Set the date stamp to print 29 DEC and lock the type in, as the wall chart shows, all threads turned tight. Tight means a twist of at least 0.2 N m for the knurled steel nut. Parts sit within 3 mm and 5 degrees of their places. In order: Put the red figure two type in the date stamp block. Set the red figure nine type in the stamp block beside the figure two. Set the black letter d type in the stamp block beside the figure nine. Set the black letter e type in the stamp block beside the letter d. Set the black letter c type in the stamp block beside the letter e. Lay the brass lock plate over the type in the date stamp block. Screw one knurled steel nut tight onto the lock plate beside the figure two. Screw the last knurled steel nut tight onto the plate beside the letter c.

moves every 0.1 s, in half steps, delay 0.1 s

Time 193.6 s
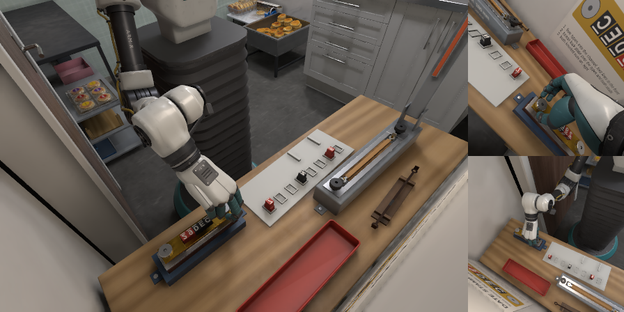C547 R484618322499600499587501450031t514524624i524570626m506569625r490541563l479540557e427602398

R500500502502382500500r500499502
R502498500502382500500
R502496502504414497500l501499501
R503494504502458498500r500500501
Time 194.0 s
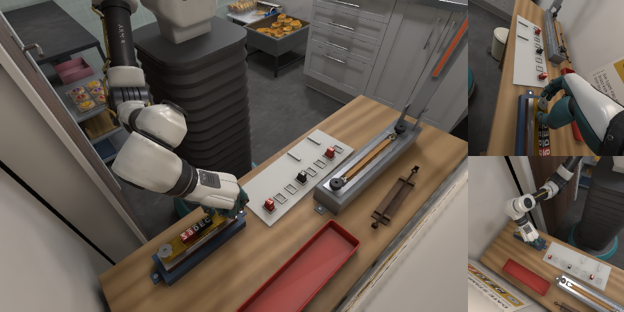C547 R484619322499600499598501520031t515524624i524570626m507570625r490540565l478540558e427591383

hold
hold
hold
Rt500505500i500494500m500495500
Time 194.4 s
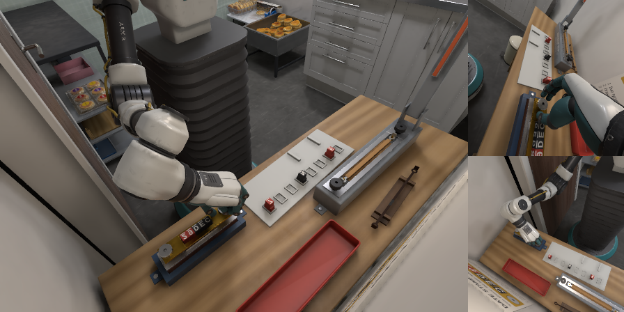C547 R484619322500600500593500538031t515524624i524570626m507570625r490540566l479539559e430588380

hold
Ri500493500m500495500
R500498502t500504500i500499499m500495500
Rt500504500m500495500
